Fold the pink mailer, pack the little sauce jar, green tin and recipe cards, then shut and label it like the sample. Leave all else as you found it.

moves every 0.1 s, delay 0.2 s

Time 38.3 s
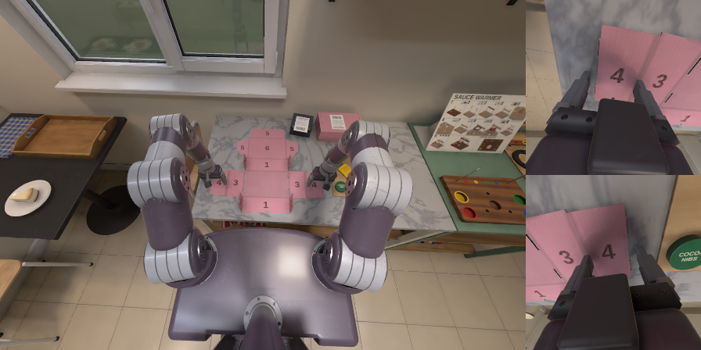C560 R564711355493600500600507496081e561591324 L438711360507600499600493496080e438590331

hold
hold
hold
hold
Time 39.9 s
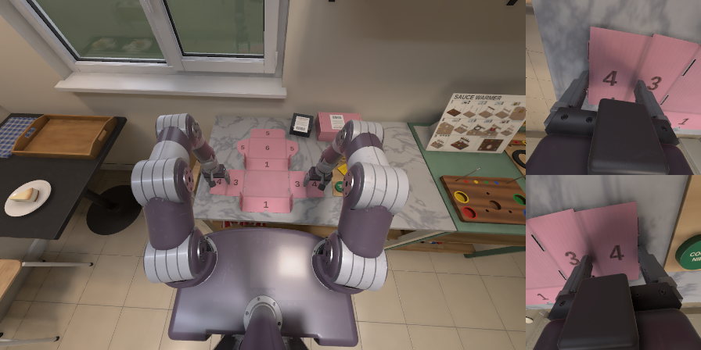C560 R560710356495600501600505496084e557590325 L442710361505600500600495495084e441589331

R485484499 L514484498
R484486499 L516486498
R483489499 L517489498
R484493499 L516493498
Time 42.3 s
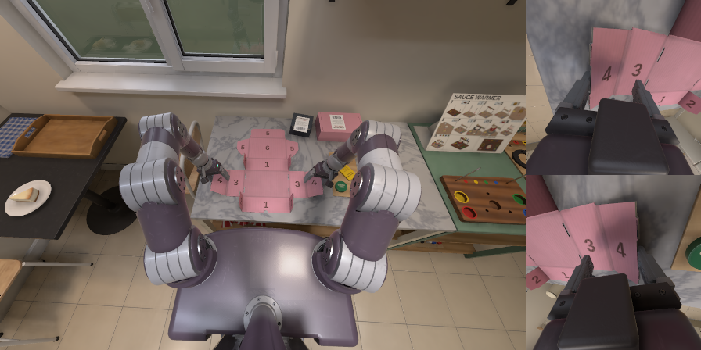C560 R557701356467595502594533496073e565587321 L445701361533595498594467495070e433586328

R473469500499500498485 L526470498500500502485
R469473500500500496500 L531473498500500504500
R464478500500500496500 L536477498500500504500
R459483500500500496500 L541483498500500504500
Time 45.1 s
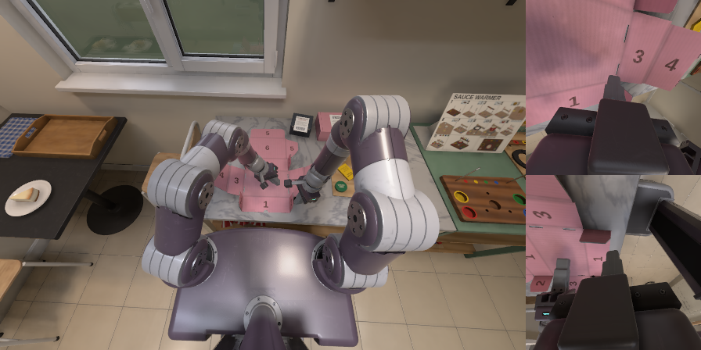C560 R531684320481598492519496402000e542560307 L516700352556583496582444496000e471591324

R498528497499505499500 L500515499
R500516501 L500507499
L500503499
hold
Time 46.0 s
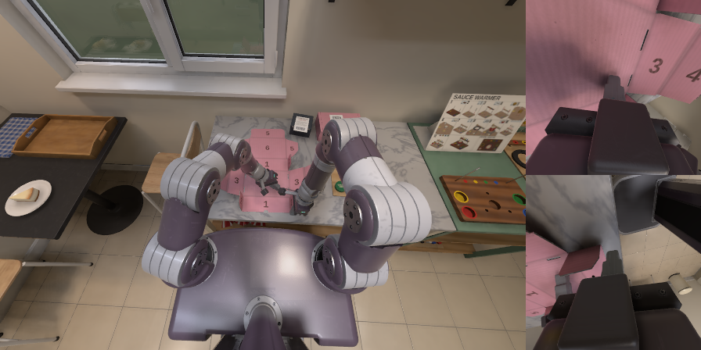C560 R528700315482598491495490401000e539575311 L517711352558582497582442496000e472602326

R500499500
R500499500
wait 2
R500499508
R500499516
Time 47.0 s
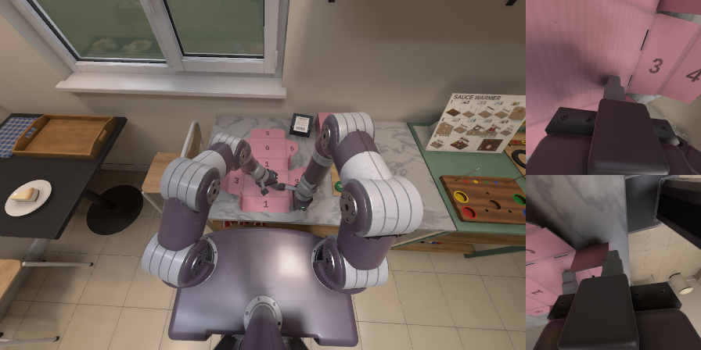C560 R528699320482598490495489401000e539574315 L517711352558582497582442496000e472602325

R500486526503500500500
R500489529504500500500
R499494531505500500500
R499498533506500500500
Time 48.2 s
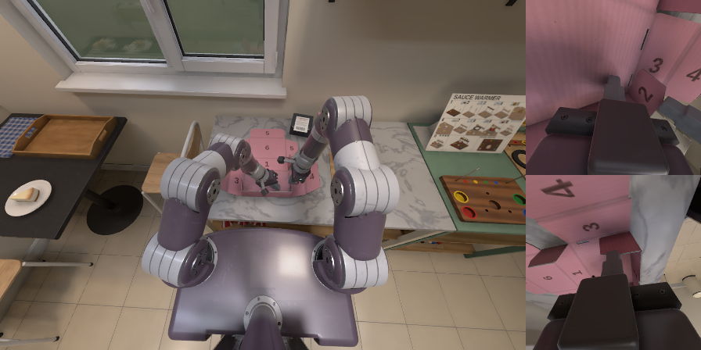C560 R529694352483599501494500400000e540573325 L517711352558582497582442496000e472602326

L486462493497500501500
L486455490497500500500
L490457484
L495466479498501500500
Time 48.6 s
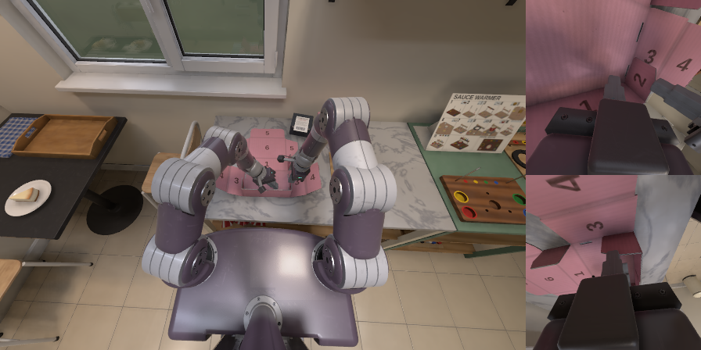C560 R529694353483599500495500400000e540574326 L513702351557582495582443498000e469593325

L500484479
L503501482
L504511490
L502512497
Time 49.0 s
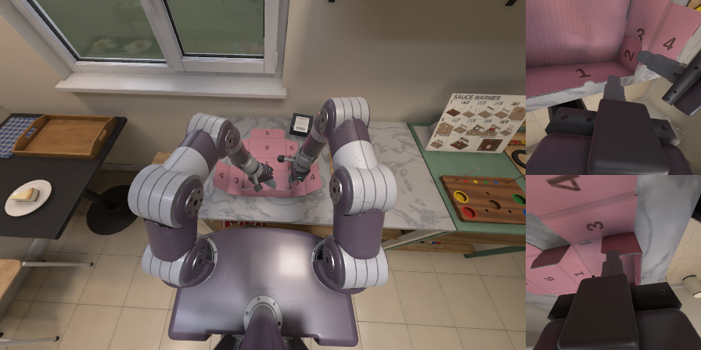C560 R529695353483599501495500400000e540574326 L510688343557582493582443499000e467579319

L500508499
L500504500
hold
hold
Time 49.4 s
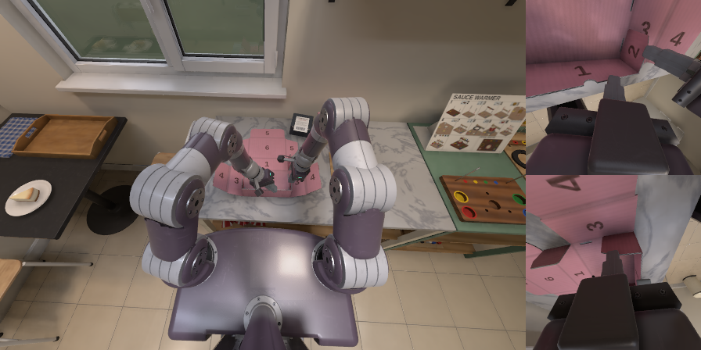C560 R529695353483599501495500400000e540574326 L511692341558581492582442499000e468582319

R501492505501500500500
R503483515
R503485533503500500500
R503494548506500500500
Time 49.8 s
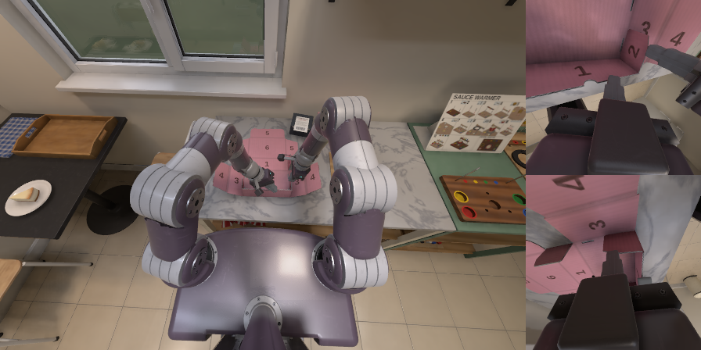C560 R529692355483599502495501400000e540573326 L511692341558581492581442499000e468582319

R503499555507500500500
R503500556507500500500
R502499555508500500500
R502500555508500500500
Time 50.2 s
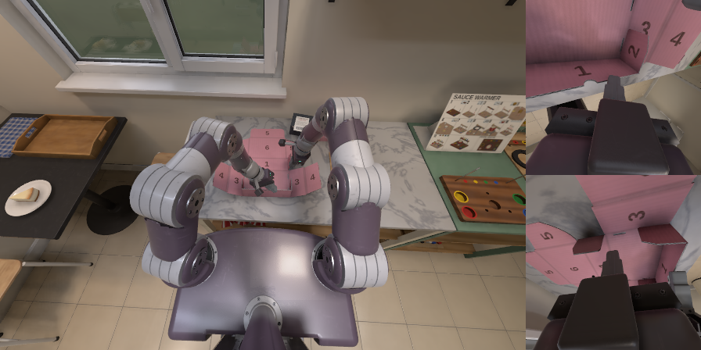C560 R531690376483598509495508400000e542576329 L511692341558581492582442499000e468582319

R502506551508500500500
R502514543507500499500
R501521524
R500524505
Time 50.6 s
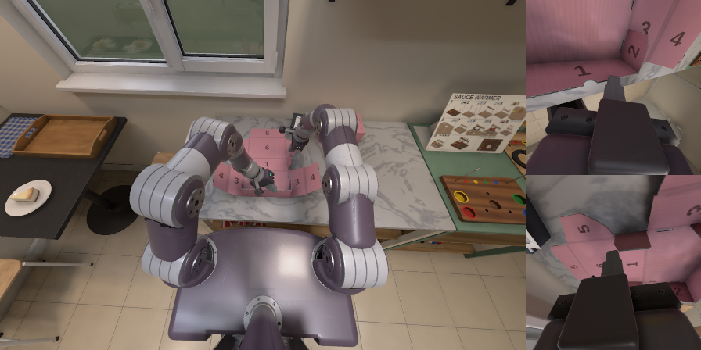C560 R532692398484597518495518402000e543588334 L511692341558581492582442499000e468582319

R499516492
R499505486
R499495486500500501500
R499490488498500501500
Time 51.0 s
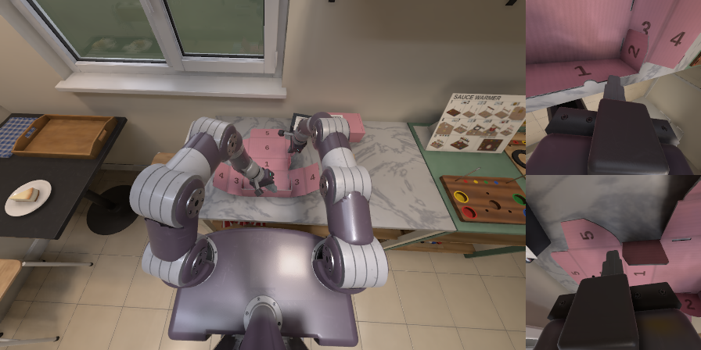C560 R533699400484597521495520402000e542598336 L511692340558581492582442499000e468582319

R499487484495500500500
R499486478494500500500
R499487473494500500500
R499490470493500500500
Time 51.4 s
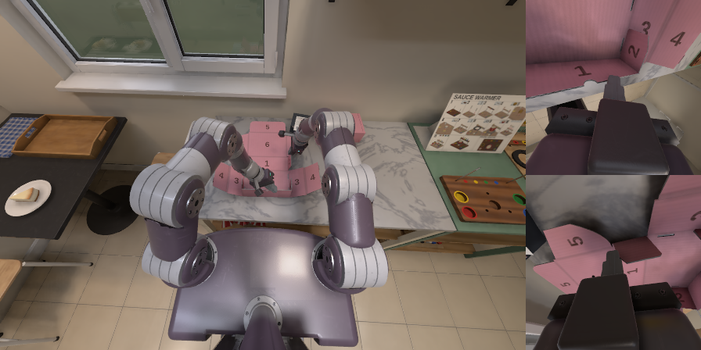C560 R532695394484597517495517402000e542591335 L511692340558581492581442499000e468582319

R498494469492500500500
R498499468492500500500
R499503469492499501500
R499507470493499501520
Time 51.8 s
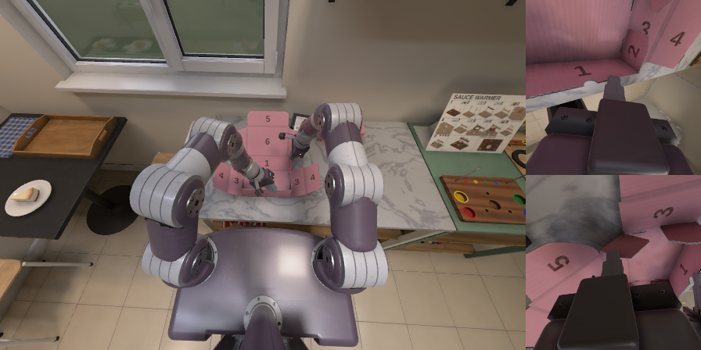C560 R532691382483598509494508400000e542583332 L511692341558581492581442499000e468582319

R499508468495500500500
R498507467498500500534
R498504468499500500500
R499505471499500500496
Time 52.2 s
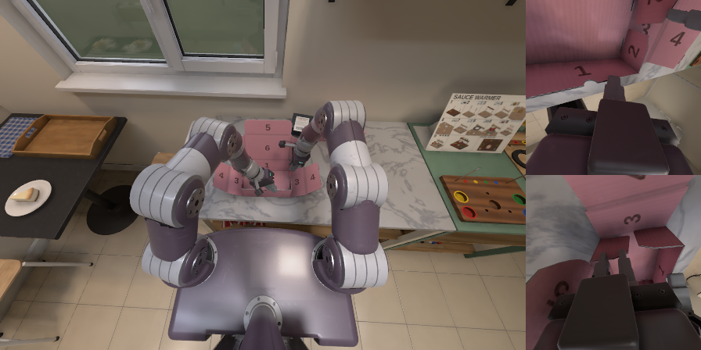C560 R531693369483598502495501400035e542579330 L511692341558581492581442499000e468582319

R498505482499500500500
R498506492499500500491
R497507496
R496507496
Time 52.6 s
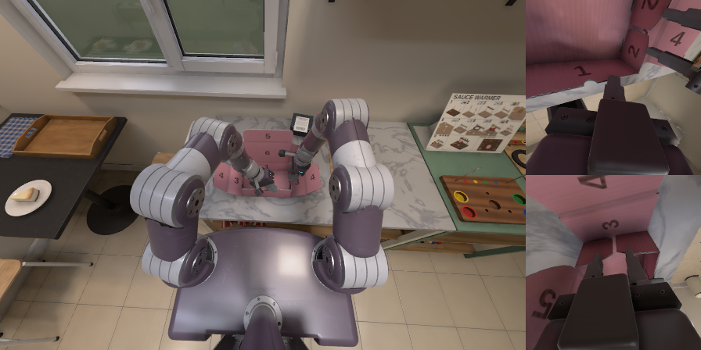C560 R530695360483598502495501400036e541576328 L511692341558581492581442499000e468582319

R497507496
hold
hold
hold
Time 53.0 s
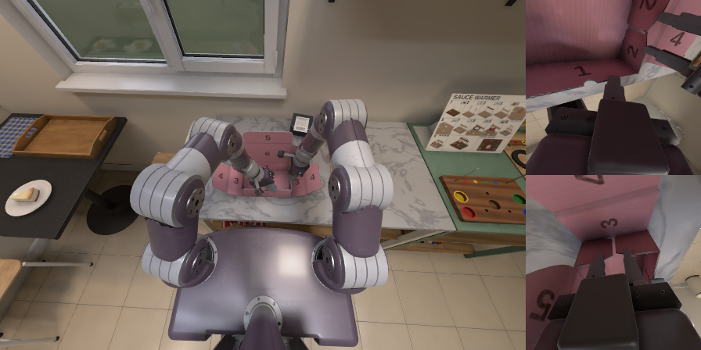C560 R529695360482598502494501400036e541577328 L511692341558581492581442499000e468582319

R500505498500499500506 L498491502501499502500
R500504500501498499512 L492480505502498504500
R500504500 L478477509502499506500
R499505500 L463481512502500508500
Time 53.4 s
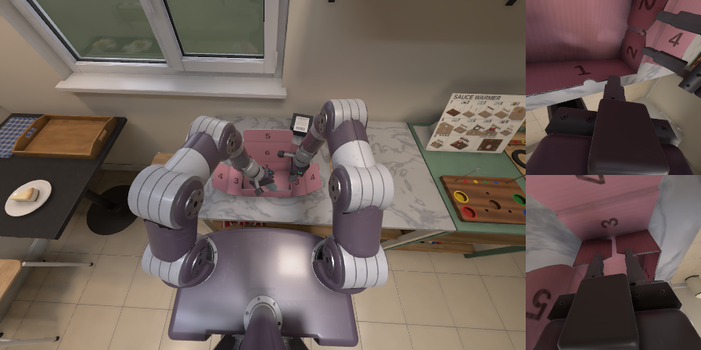C560 R529694360482598503495502400046e541576328 L510689341556582493582443499000e468581318

R499506500500500500500e499505501 L454487514502500509500e480479504
L450491513501500509500
R500506499 L449493512501500509500
L449493513501500510500
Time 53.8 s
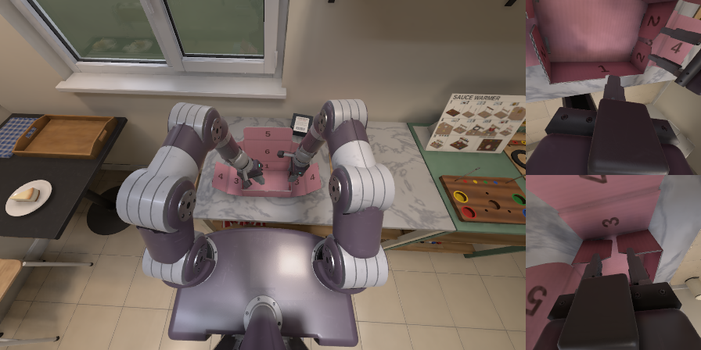C560 R529695361483598504496503400047e541576327 L494682347547588497588453498000e461571318

L449493513501500510500
L450494512501500509500
L450496513501500509500
L449498514500500509500
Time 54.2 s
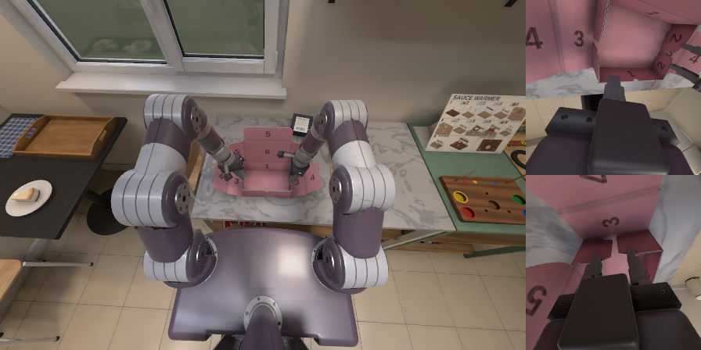C560 R529695360483598504496503400047e541576327 L472680353535594498594465497000e452566319

L449499515500500509500
L450501514500500509500
L452509511500500507500
L456519508500500505500
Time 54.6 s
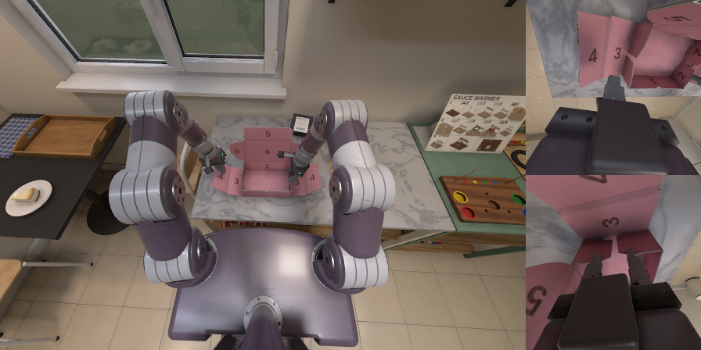C560 R529695360483598504496503400047e541576327 L450679359524597499597476497000e442566321

L464529504
L475534501501500502500
L491531500
L507522499501500501525
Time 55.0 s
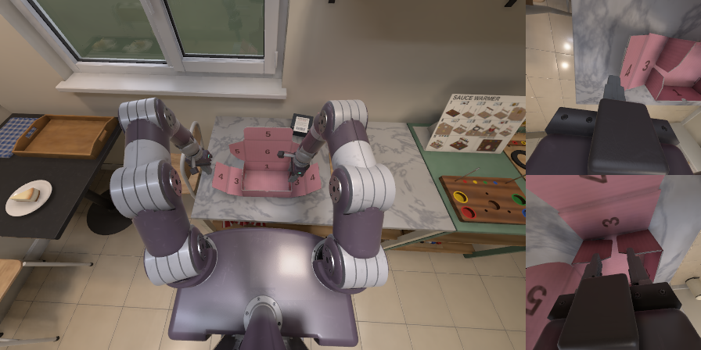C560 R530695360483598504496503400047e541576327 L433689363519598499598481497000e433574325

L520508499500500499500
L526495499500500497500
L530489499500500496500
L530489499500500495525
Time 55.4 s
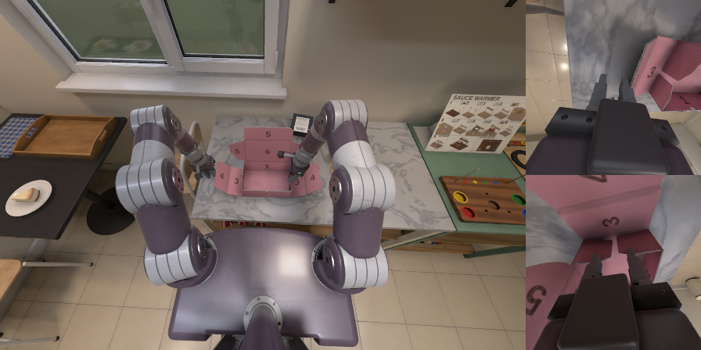C560 R529695360483598504496503400047e541576327 L437696362519598499598480497025e433581328

L528492499500500491500
L528496499499500488522
L527497500500500487500
L528497499500500488508
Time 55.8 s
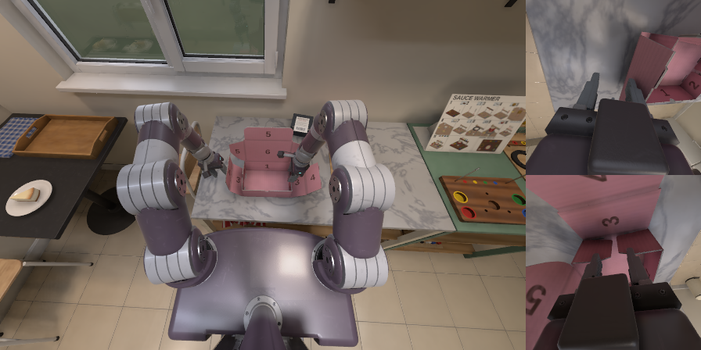C560 R529695361483598504496503400047e541576327 L449692362530596499595470497063e438578328

L530499498500500490500
L532501499500500492482
L536502499
L539503498500500499482
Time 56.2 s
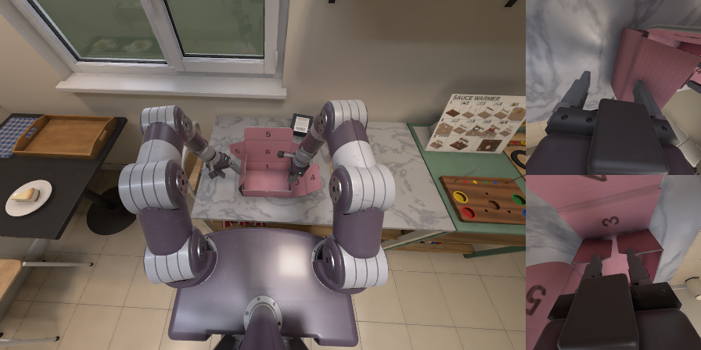C560 R529695360483598504496503400047e541576327 L462691362545589498589455497077e440580328

L532504497498500503500
L521505496497500507500
L511504497
L505502498499500502500
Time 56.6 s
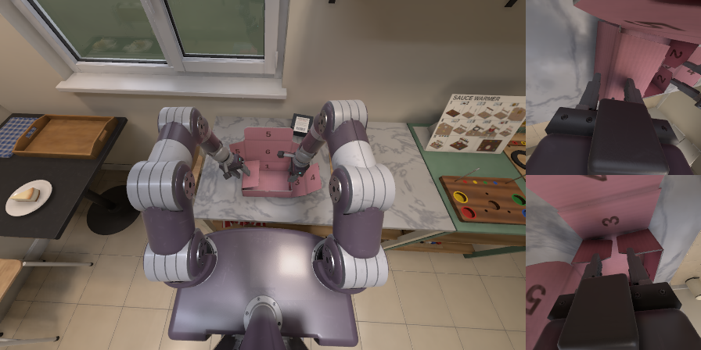C560 R529695360483598504496503400047e541576327 L476693361544590497590456498045e449581328

L501501499
hold
L501502499499501501496
L500506497496502507500
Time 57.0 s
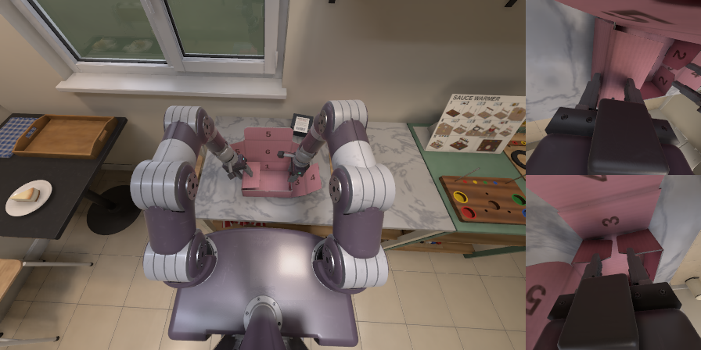C560 R529695360483598504496503400047e541576327 L477693361541591496591459499045e452581329

L499511494492502513495
L499515490490503515500
L500517487489503515495
L498516486488503515500
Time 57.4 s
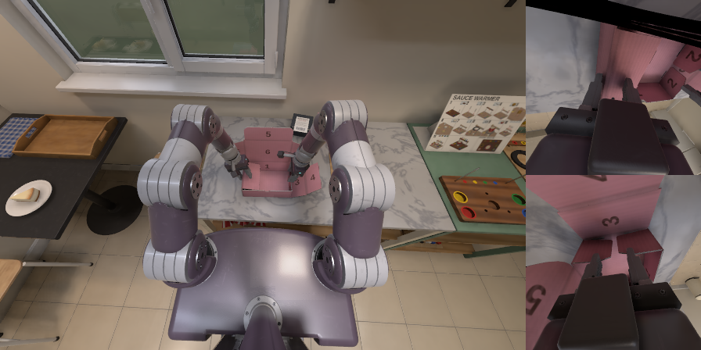C560 R529695360483598504496503400047e541576327 L477696359528595488596472499039e455581330

L497517485488503515497
L496517485489503513500
L496515484490503510500
L495514486493503507500
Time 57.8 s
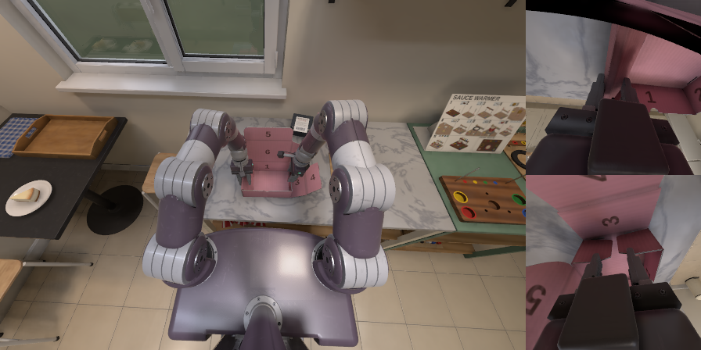C560 R529695360483598504496503400047e541576327 L476702354506596472600494498032e463588333

L495512491495503505494
L495508495497502504500
L493508495498501504490
L491509496498501503490
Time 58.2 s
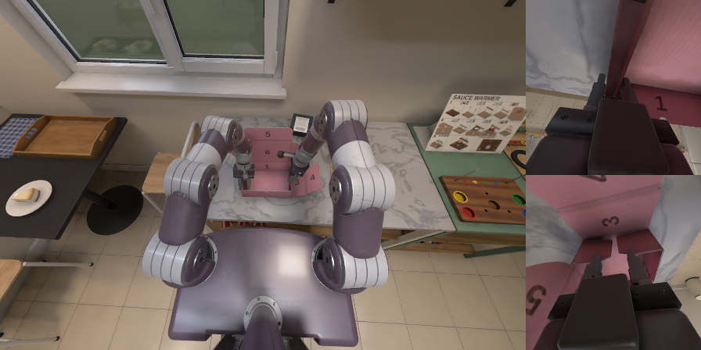C560 R529695361482598504496503400047e541576327 L474706350496593464600502494030e467595335

L489510496499501504490
L489512496499501504490
L490514496499501504490
L490515496499501505490
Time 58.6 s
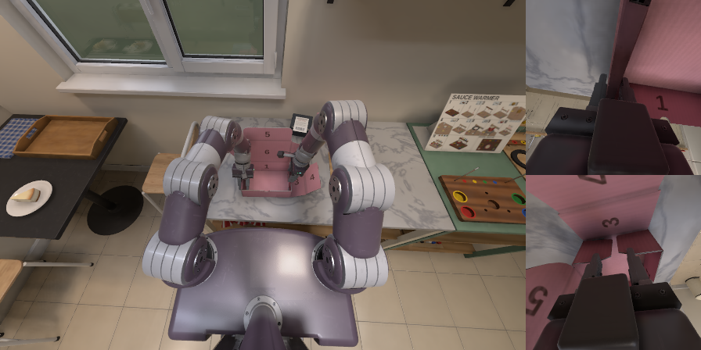C560 R529695361482598504496504400047e540577328 L473706351497593464600501494024e465595336

hold
hold
hold
hold
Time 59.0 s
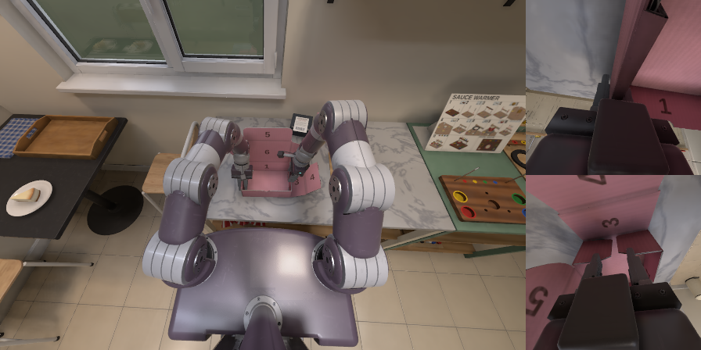C560 R529695361483598504496503400047e540576328 L472708350497593463600501494017e465597336

L496505496499500503495
hold
hold
L495508497499501502508
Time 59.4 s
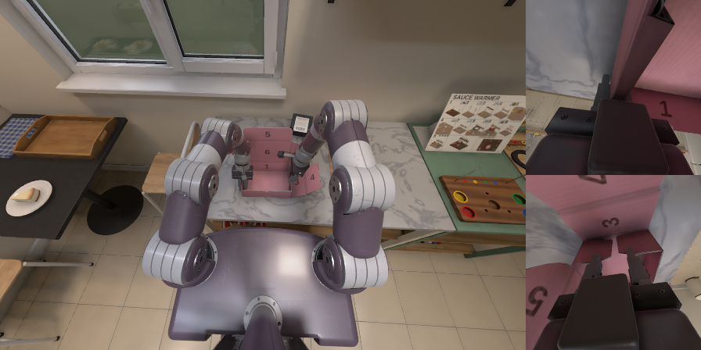C560 R529695360483598504496503400047e540576327 L472709350495593463600503494016e466597336

L495510497
L496510497499501502508
L496511496
L496510496
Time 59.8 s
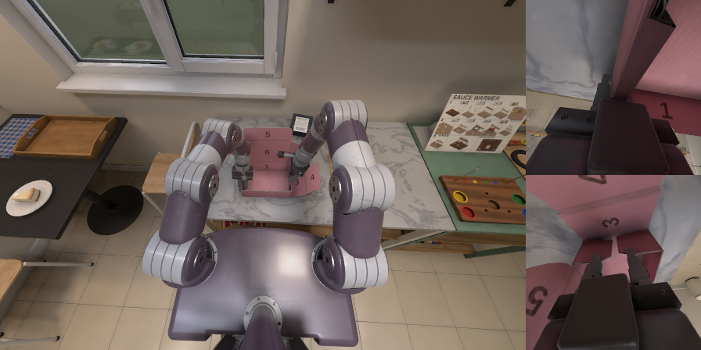C560 R529695361483598504496503400047e540576328 L472710351495593464600503494017e466598336

L496510495
hold
hold
L496510495
L496512494
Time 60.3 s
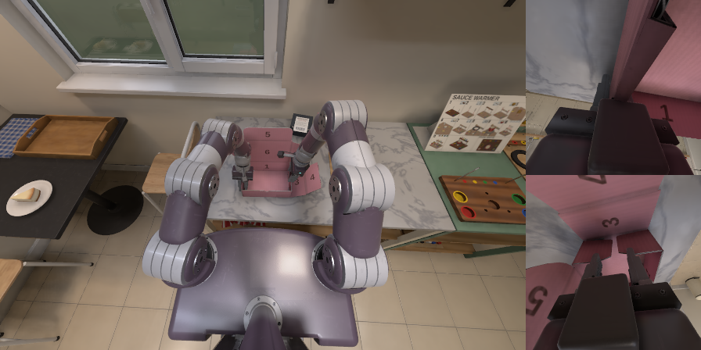C560 R529695361483598504496503400047e540577328 L472710351495594466600504494017e466598336

L496512494
L496513494
hold
hold
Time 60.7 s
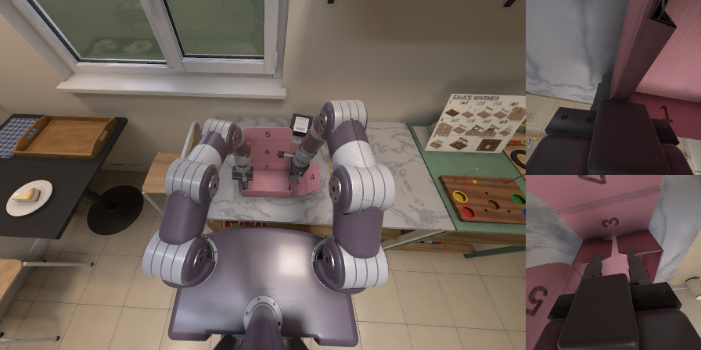C560 R529695361483598504496503400047e540577328 L472711351495594467600504494017e466598336

hold
L496514493
L496515493
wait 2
L496510492
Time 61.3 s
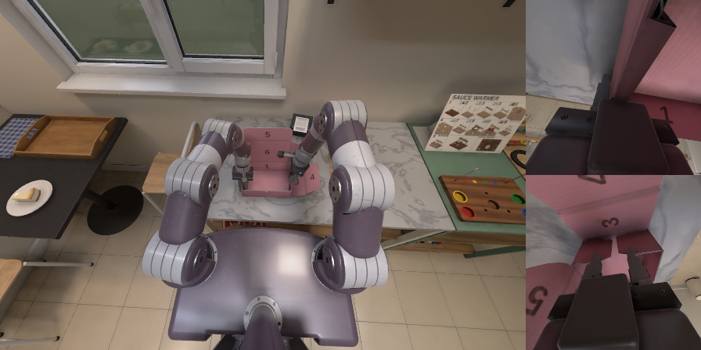C560 R529695361483598504496503400047e540577328 L472711352495595469600504494017e466598336

L496507492
L496506492
hold
hold
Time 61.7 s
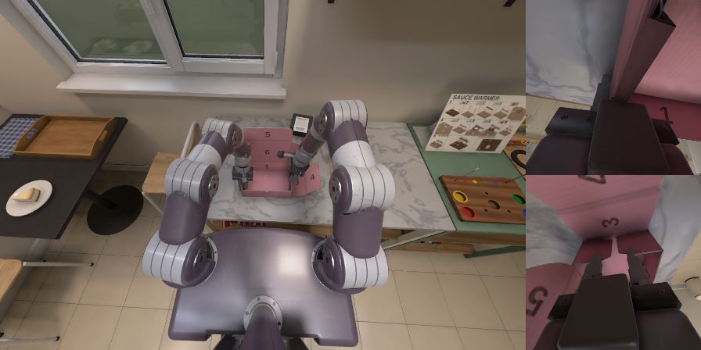C560 R529695361483598504496503400047e540576328 L472711351495595469600504494017e466597336

L496508493
L496509493
L496510493
L496511493
hold
L496512493
hold
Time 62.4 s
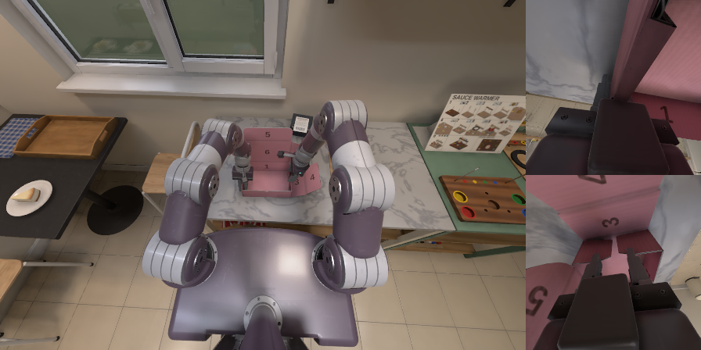C560 R529695361483598504496503400047e540577328 L472711351495595468600504494017e466598336

hold
L496513493
L496514493
L496515493
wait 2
L496509492
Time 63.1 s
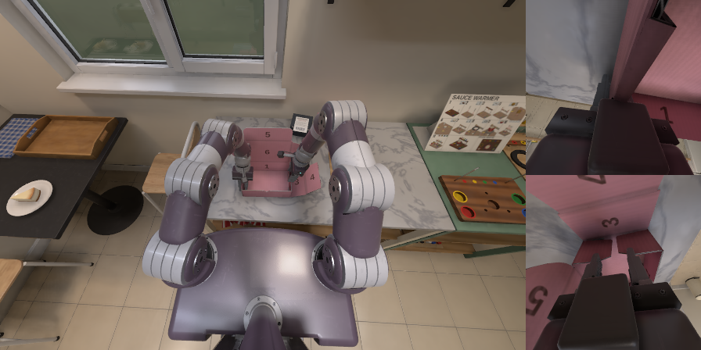C560 R529695361483598504496503400047e540577328 L472711352495595469600504494017e466598337

L496506492
L496505492
hold
hold
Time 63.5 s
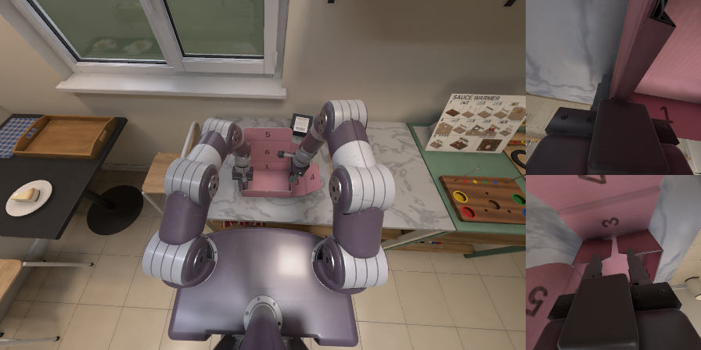C560 R529695361483598504496503400047e540576327 L472711351495595468600504494017e466597335

L497508493
L497509494
L496511494
hold
L496512494
